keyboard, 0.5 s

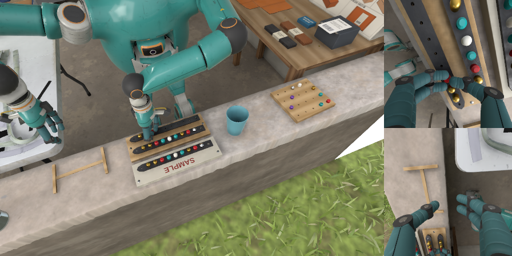R -462 557 380, 1 100 1, -35 -1 94, 33, tips 0 -25 145, 12 24 146, -12 24 147. L -178 651 438, 1 100 0, -7 0 -100, 1, tips 0 11 129, 12 -7 129, -12 -8 130. Base. Camera 679, -4 82 57, 100 5 0

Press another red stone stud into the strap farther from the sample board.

L> z12 thumb 0 7 1 index 0 -7 1 middle 0 -7 1
